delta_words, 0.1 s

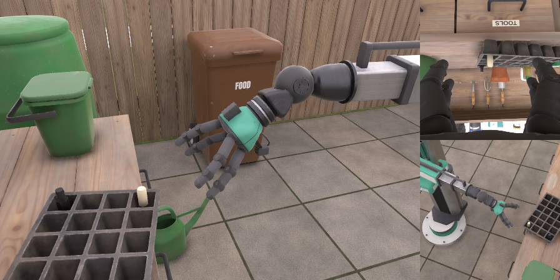R -30 362 517, -78 57 -27, 32 -1 -95, 126, tips 18 -74 147, 18 75 146, -18 74 146, -18 -73 146. Camera 471, 0 51 86, 100 0 0

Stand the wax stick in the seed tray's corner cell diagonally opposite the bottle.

R right 17 up 3 away 5 tipleft 1t500500500i500500500m500500500r500499500
